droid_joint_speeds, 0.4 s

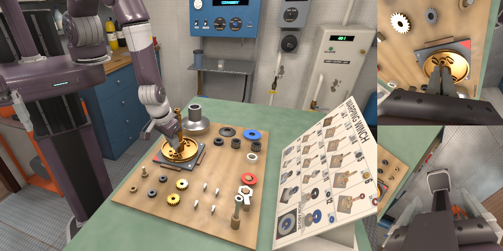R joints -23 12 19 120 0 29 23, 343 -68 292, 0 0 -100, 0 -100 0, 94. L joints 19 34 52 85 -67 18 151, 357 355 94, -6 27 -96, -97 -24 -1, 8. Torso joints 918. Base. Camera 910 112 548, -74 41 -53, 50 87 -3

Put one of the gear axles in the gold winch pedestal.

[0.00, 0.00, 0.00, 0.00, 0.00, 0.00, 0.00, 0.00, -0.01, -0.01, 0.11, -0.07, -0.07, -0.01, 0.09, 1.00, 0.000, 0.000, 0.000, 0.000]
